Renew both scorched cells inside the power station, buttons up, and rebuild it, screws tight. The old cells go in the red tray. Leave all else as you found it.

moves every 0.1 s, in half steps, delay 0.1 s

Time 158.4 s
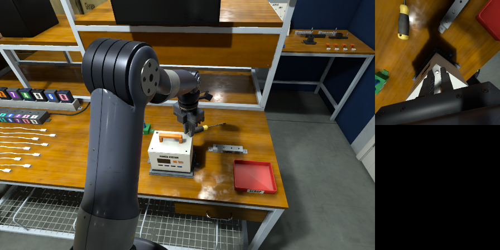C543 R500642394499600499559500419015e476539326

R499500499500620500500
R501498499499620499500
R501498499499620499500
R500500500500618497500
R499500499500620497500
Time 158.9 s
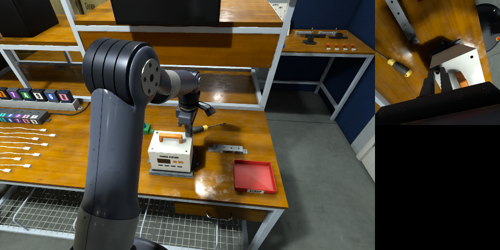C543 R500642394499600500453500412015e476539326

R500498497500618500500
R500498497500622500500
R501498499500622500500
R500498500500622500500
R500498497499618499500
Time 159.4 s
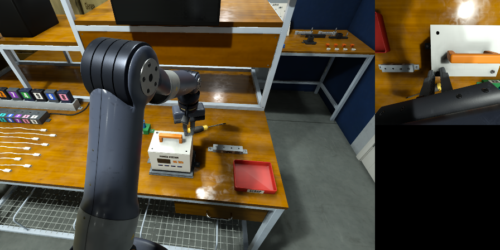C543 R500642394499600501400499503015e475539325

R500500497499620499500
R501500499501620499500
R501500499501620499500
R500498497500620500500
R500498497500620500500
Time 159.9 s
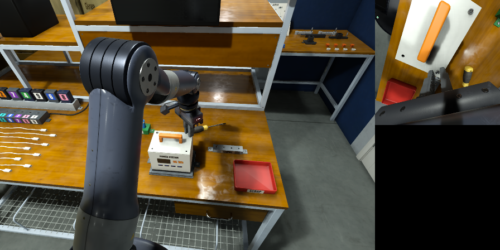C543 R500642394501600501449500586015e475539325

R500498497499622499500
R500498497499620499500
R500500500500620500500
R501500499501620499500
R501498499500622497500
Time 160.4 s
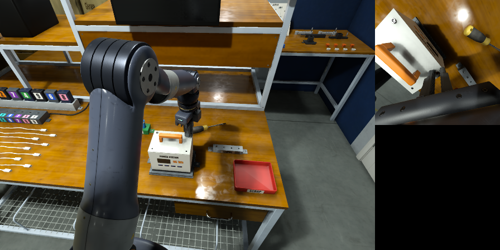C543 R500643394501600499565500576015e475539326

R500498497499620499500
R499498499500622500500
R500498497501610499500
R500498497501568499500
R501500499500524500500
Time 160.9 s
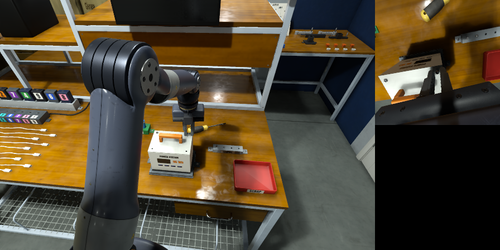C543 R500642393500600499599500490015e475539326

R500500500500504500500
hold
hold
R500498497500500500485
hold
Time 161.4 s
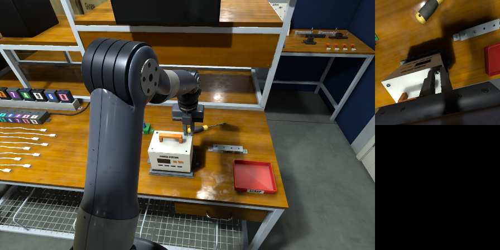C543 R500642394500600499599500487012e475539326

hold
hold
R501498499500492500500
R501498499500450500500
R501498499500406500500
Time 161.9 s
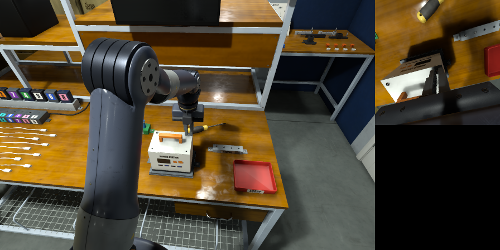C543 R500642394500600499600500503008e475539326

R501498499501384501500
R501498499501382501500
R501498499501378501500
R501498499500382500500
R501498499500382500500
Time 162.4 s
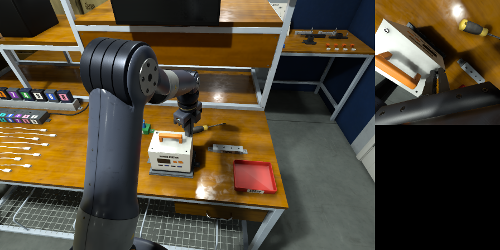C543 R500642394501600500552499585008e475539326

R501500499500380500500
R501500499499380501500
R500500500499380501500
R499500499501382501500
R499500499501378501500
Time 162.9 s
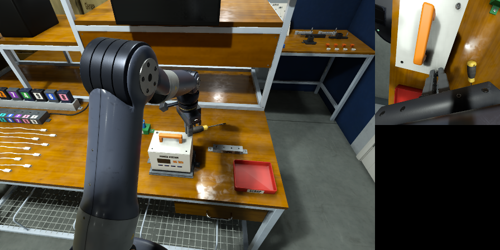C543 R500642394501600501446500584008e475539326

R500500497500380500500
R500500497499382501500
R500500497499380501500
R500500497500380500500
R500500500501382501500
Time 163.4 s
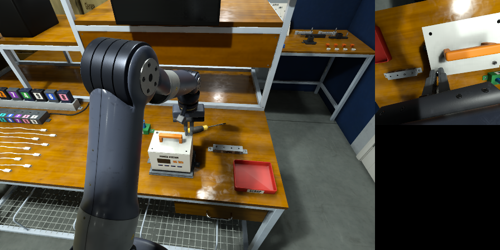C543 R500642394500600501403500477008e475539325

R499500499501380501500
R500500497500380500500
R500500497500380500500
R501500499499380501500
R501498499500380503500
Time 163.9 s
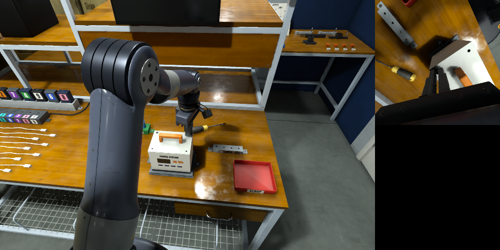C543 R500642394499600499478499402008e476539326

R501496499501380501500
R500494497501390501500
R500494497500428500500
R500496500500474500500
R500498500
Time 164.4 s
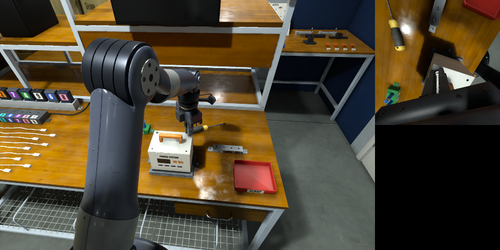C543 R500642394499600499552499414008e475539326

hold
hold
hold
R501484499
R507470498
R524464500500506500500
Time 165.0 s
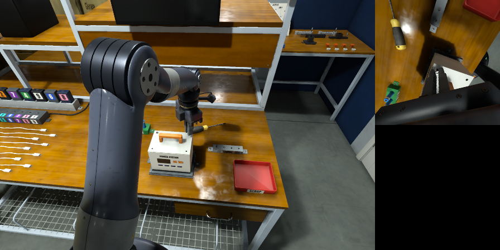C543 R500638394499600499551500414008e475538325

R543474504500516500500
R567498510500528500500
R584526512500538500500
R591548510500544500500
R591560510501548499500
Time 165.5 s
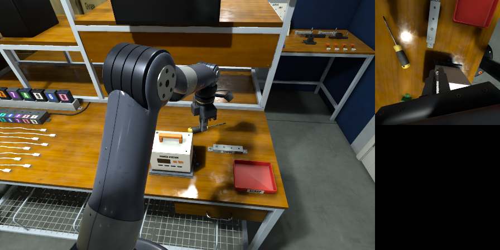C543 R516639396498600499530499405008e482542328

R588564510501548499500
R587564512500544497500
R584566512500534497500
R575566510501524499500
R553558505
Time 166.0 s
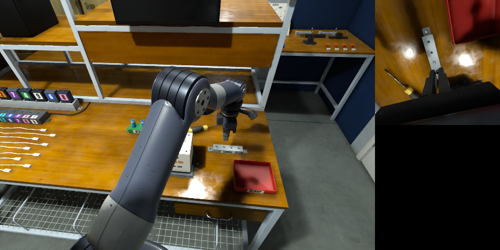C543 R542659400499600499490499401008e500561338

R527546503
R510526501
hold
hold
hold
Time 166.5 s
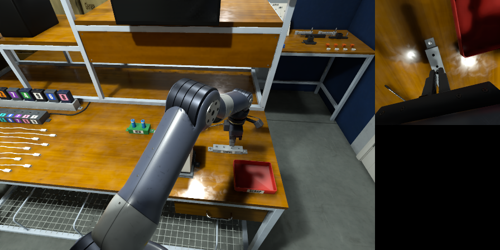C543 R546666400499600500489500401008e503566340

R501510499
R503522497
R503522497
R501516499
R501512499
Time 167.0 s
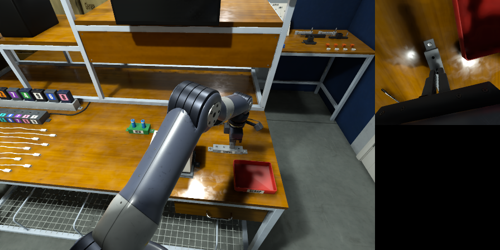C543 R546670400499600500489500401008e504569341

R500510497
hold
R499502499
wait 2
R499500499500502500510
R499500499500502500507
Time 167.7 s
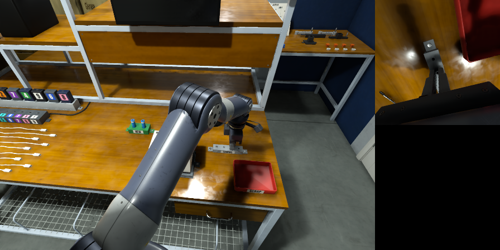C543 R547672400499600500489500401008e504569341

R499500499500500500500
hold
R499490499
R497476497
R489460498500524500500
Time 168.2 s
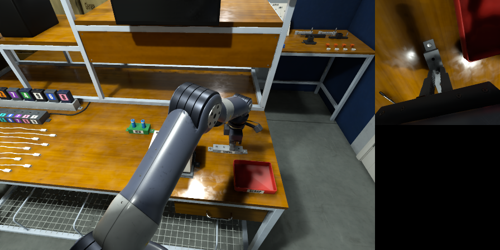C543 R546671400499600500488500401015e504568341

R476446497500568500500
R459440497500600500500
R445442495499612499500
R436450496499612499500
R436454496500612500500
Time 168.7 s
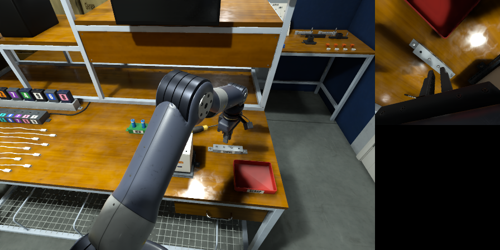C543 R536657400499600500424500435015e495556337

R436454496500612500500
R438452497500612500500
R436452496500614500500
R436454496500614500500
R435458494499612501500
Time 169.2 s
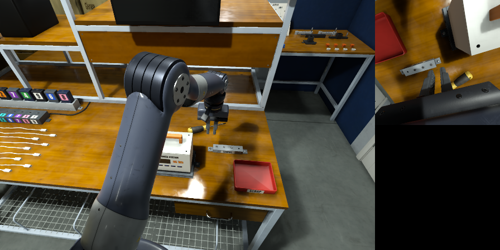C543 R519645399501600501406500534015e484545331

R430462496499614501500
R428472496500612500500
R423480495499614499500
R423486495499612499500
R425490496500614500500
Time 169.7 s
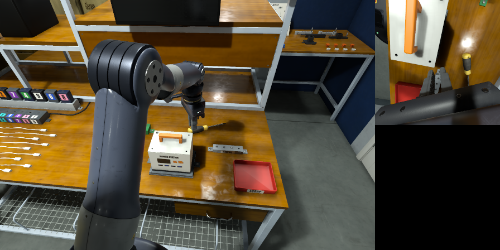C543 R499637399501600500483500599015e474539327

R425494496500612500500
R422494496500614500500
R423494495500612500500
R421494495501616499500
R430500496501604499500
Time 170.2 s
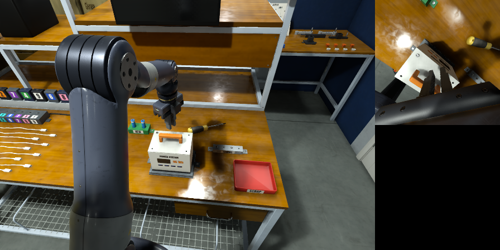C543 R481636398501600499570500571015e466537325

R446508497500586500500
R469510496500556500500
R487506496500526500500
R499500499
hold
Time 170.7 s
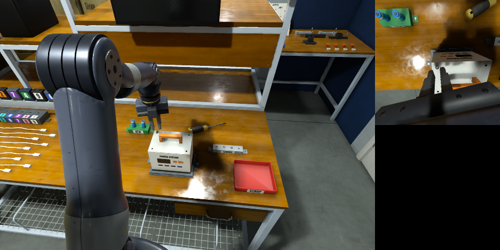C543 R468637397501600499599499513015e461536324

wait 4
R503500497
hold
hold
R501498499
R501502499
R499516499
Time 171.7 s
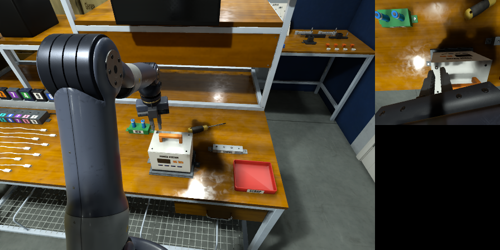C543 R468637397501600499599499514015e462536325

R499532499
R499532499
R500522497
R500510497
hold
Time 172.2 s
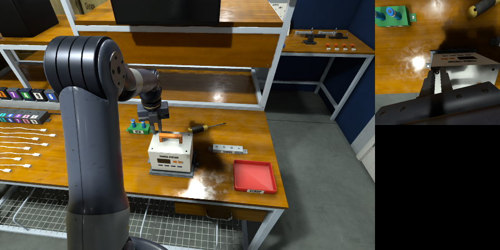C543 R468643397501600499599499514015e462538327

hold
R501502499500500500485
hold
R503502497
hold
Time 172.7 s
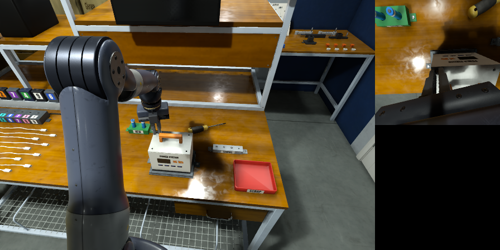C543 R468644397501600499599500514008e462538327

R503502497500472500500
R503500497499426501500
R501498499499392501500
R501498499500382500500
R501498499500380500500
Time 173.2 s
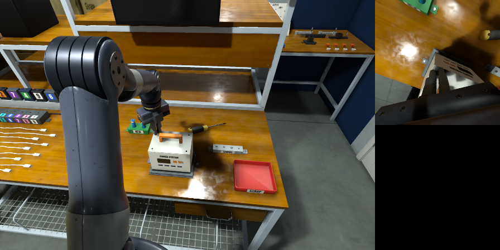C543 R468644397501600499568500574008e462538327

R501498499501380501500
R501498499500380503500
R501498499499380501500
R501498499500380500500
R501498499501382501500
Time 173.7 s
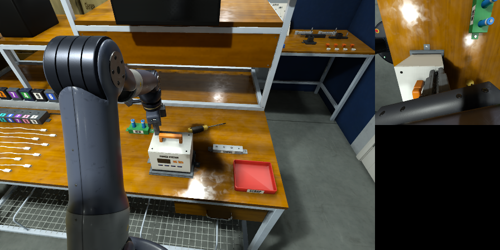C543 R468643398501600500473500596008e462538327

R501498499501378501500
R501498499500380500500
R501498499500380500500
R501498499500378500500
R501498499500380500500
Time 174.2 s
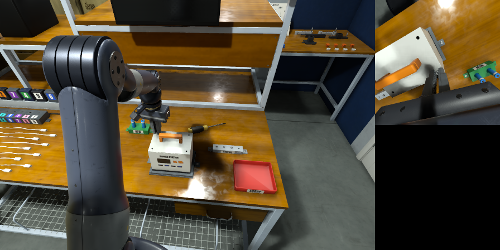C543 R468643398500600501400500506008e462537327

R501498499499380501500
R503498497499378501500
R503498497501378501500
R501498496501378501500
R501498496500382500500
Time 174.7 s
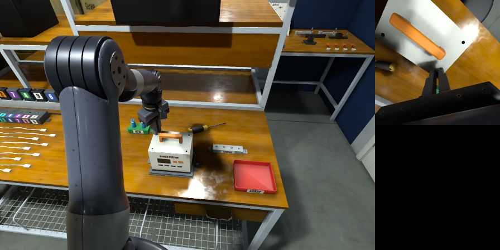C543 R468643398499600501442500419008e462538327

R501498499500382500500
R501498499500380500500
R501498499500378500500
R501498499501380501500
R501498499500380503500
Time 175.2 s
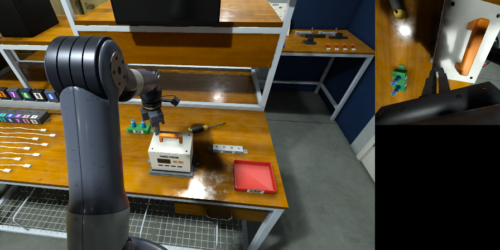C543 R468643397500600499557499418008e462538327

R501498499501380501500
R501498499501408501500
R501498499500454500500
hold
hold
